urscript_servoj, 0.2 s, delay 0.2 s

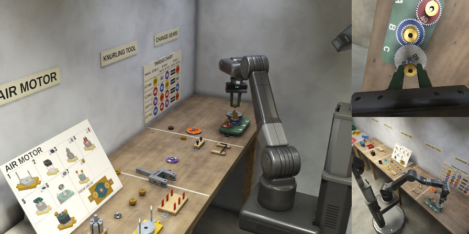R joints 51 54 41 0 85 -168, 435 -565 111, 0 0 -100, 89 46 0, 27. Torso joints 392. Base. Camera -173 1366 836, 42 -83 -37, -89 -45 1
servoj([0.8888, 0.9419, 0.7099, 0.0026, 1.4886, -2.9329])
rq_move(193)
set_torso([0.392])
set_base([0.000, 0.000, 0.0000])

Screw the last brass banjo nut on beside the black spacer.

servoj([0.8885, 0.9468, 0.7471, 0.0026, 1.4464, -2.9326])
rq_move(215)
